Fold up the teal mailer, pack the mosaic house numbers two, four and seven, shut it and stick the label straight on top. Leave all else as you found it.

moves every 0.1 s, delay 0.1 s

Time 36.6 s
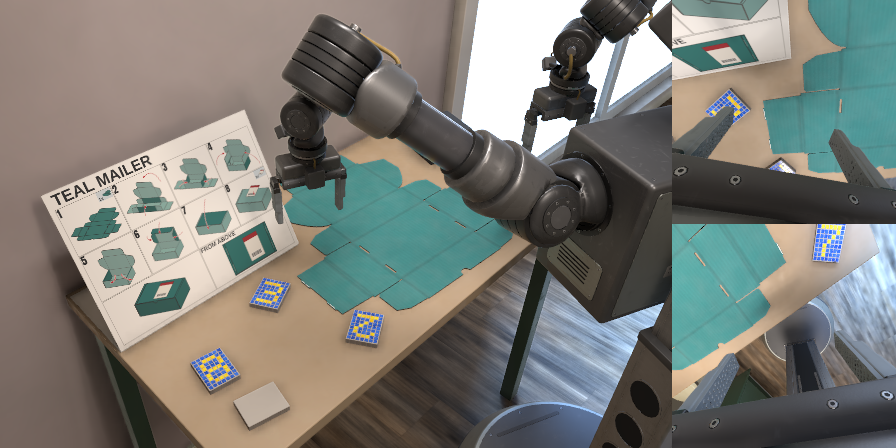C539 R606665515500600500593500537110e658580547 L487684488500600500593500537110e499584433

hold
R500499500 L500499500
R500496500e500496500 L500496500e500496500
R500491500e500491500 L500491500e500491500
R501487500e500487500 L501486500e500486500
R501484500e500483500 L501483500e500483500
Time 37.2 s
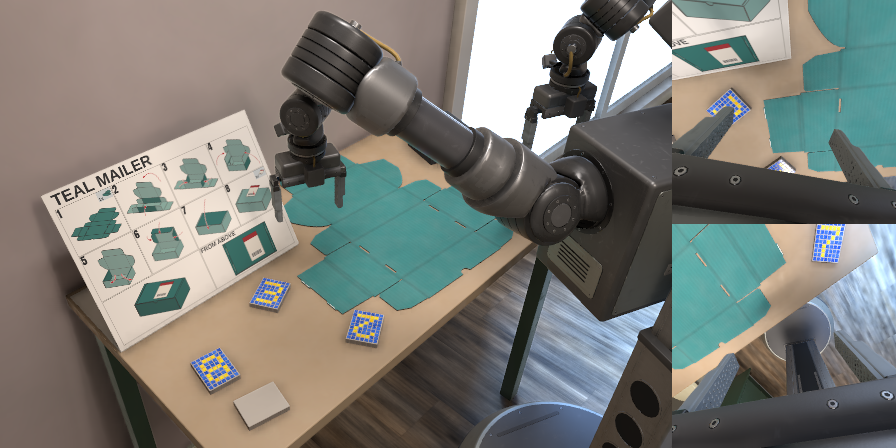C539 R606662515500600500593500537110e659577547 L487682488500600500593500537110e499581433

R501479500e500480500 L501479500e500480500
R500475500e501477499 L500476500e501477499
R500474499e501476499 L500474500e502476499
R500475499e501477499 L500475500e501477499
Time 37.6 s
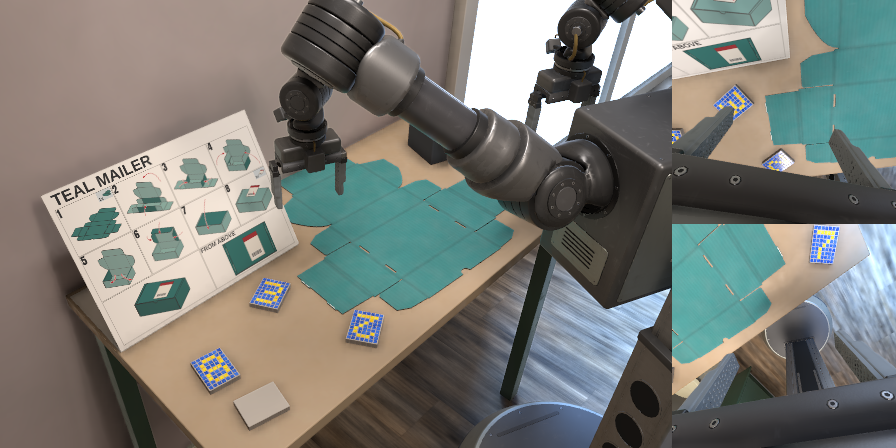C539 R606653515500600500593500537110e659568547 L487673488500600500593500537110e499572433

R500478500e500478500 L500477500e500478500
R500478501e500478500 L500477500e500478500
R500477501e500477500 L500477500e500477500
R500477500e500477500 L500477500e500477500
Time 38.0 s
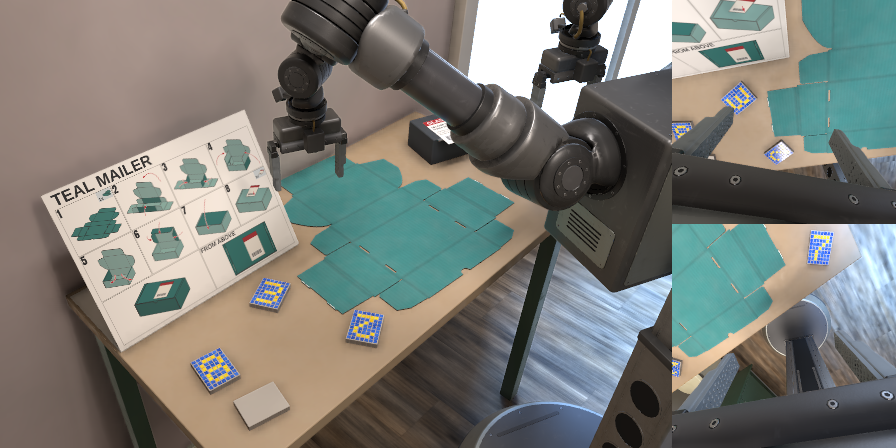C539 R606645515500600500593500537110e659561547 L487664488500600500593500537110e499565433

R501477500e500477500 L501477500e500477500
R501479500e500478500 L501478500e500478500
R500479500e500479500 L500480500e499479500
R500478500e500478500 L500478500e500478500
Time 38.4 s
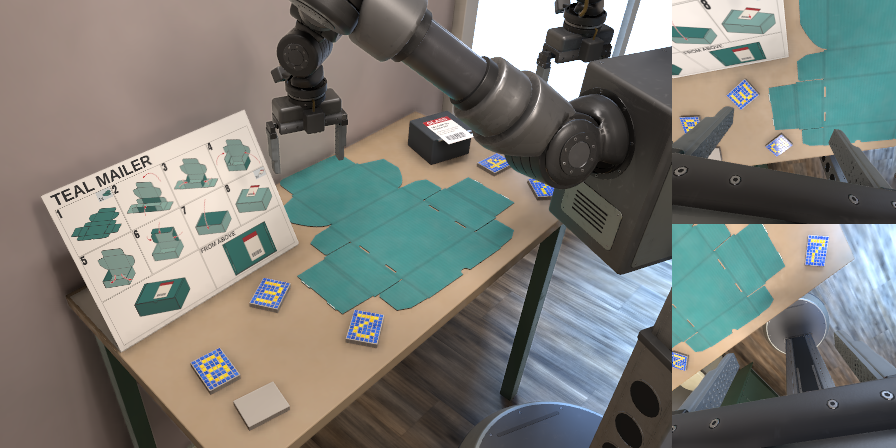C539 R606635515500600500593500537110e659552547 L487655488500600500593500537110e499555433

R500478500e500478500 L500478500e500478500
R500479500e500479500 L500479500e500478500
R501479500e499479500 L500480500e499479500
R501478500e500479500 L500478500e500478500
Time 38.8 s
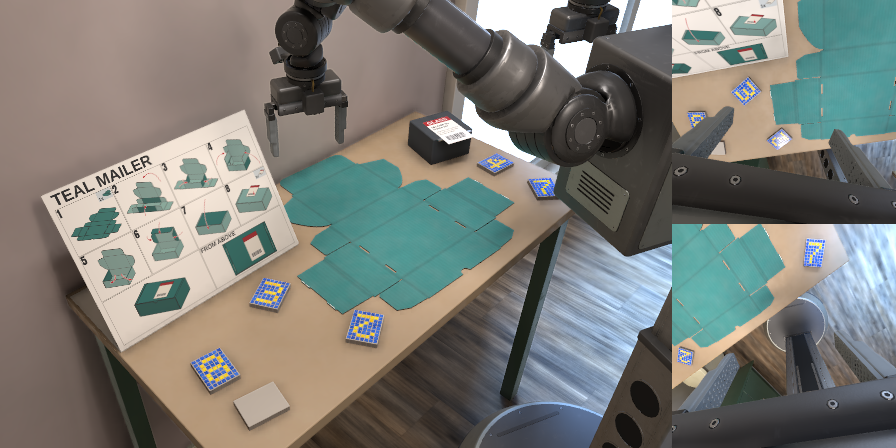C539 R606625515500600500593500537110e659541547 L487645488500600500593500537110e499544433

R500479500e500479500 L501478500e500479500
R500479500e499479500 L501479500e500479500
R500479500e499479500 L500479500e500479500
R500478500e500478500 L500477500e500478500
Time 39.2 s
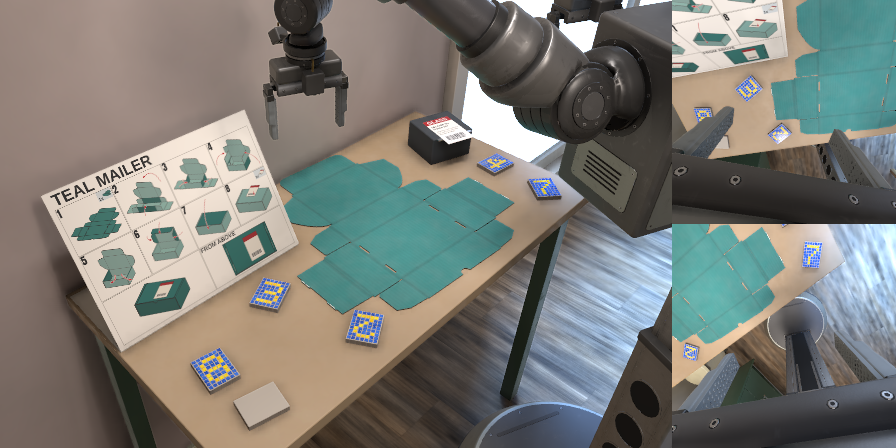C539 R606617515500600500593500537110e659532547 L487637488500600500593500537110e499536433

R500477500e500477500 L500477500e500477500
R501478500e500478500 L501478500e500478500
R501479500e500479500 L500479500e500479500
R500480500e500479500 L500479500e500479500
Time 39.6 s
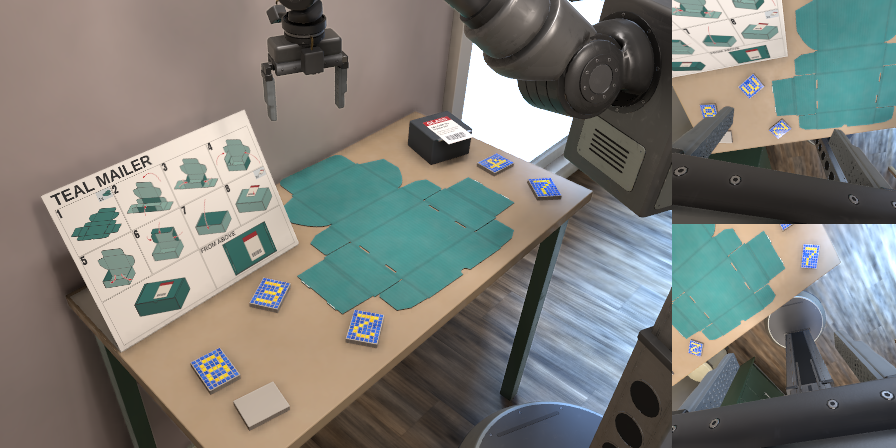C539 R606607515500600500593500537110e659523547 L487627488500600500593500537110e499527433

R500479500e500479500 L500479500e500479500
R500478499e500479500 L501478500e500478500
R500478499e500479500 L501478500e500478500
R501479500e500479500 L500478500e500479500
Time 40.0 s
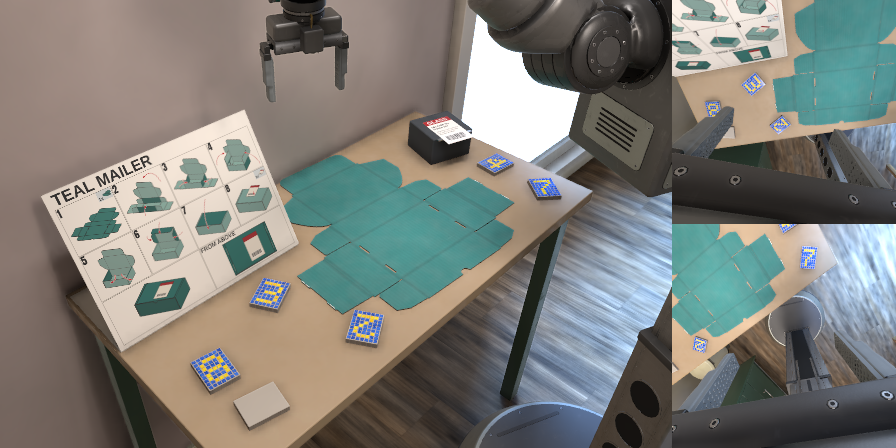C539 R606599515500600500593500537110e659514547 L487619488500600500593500537110e499518433

R501480500e500479500 L500480500e499480500
R500482500e499481501 L500482500e498481501
R500486500e497483502 L500486500e498483502
R500491500e498489502 L500491500e498488501
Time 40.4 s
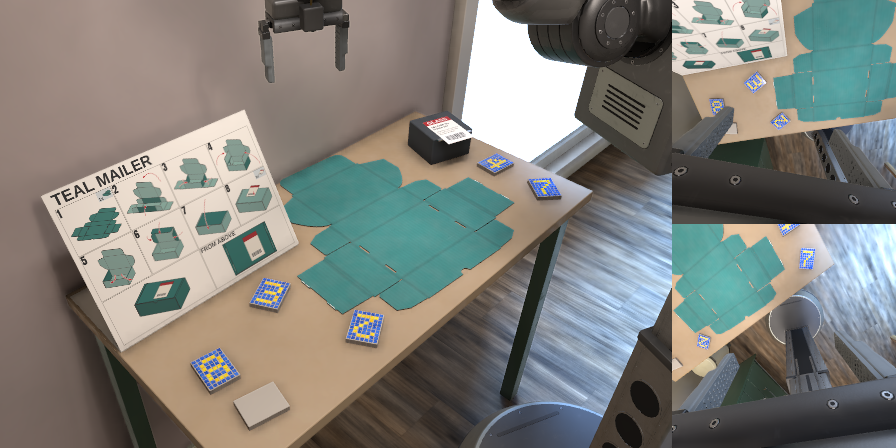C539 R606591514500600500593500537110e658506547 L487611488500600500593500537110e499510433

R500495500 L501495500
hold
hold
L500499500
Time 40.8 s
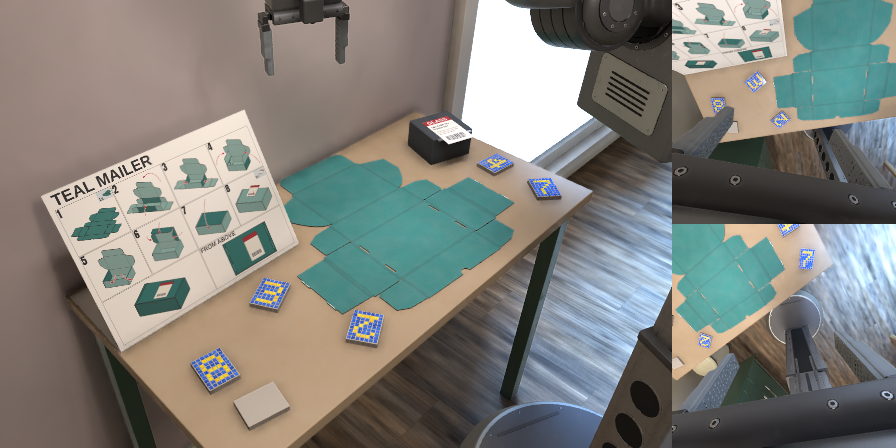C539 R606589515500600500593500537110e658505547 L487609488500600500593500537110e499509433

R501499500
hold
B500500501
B501500509
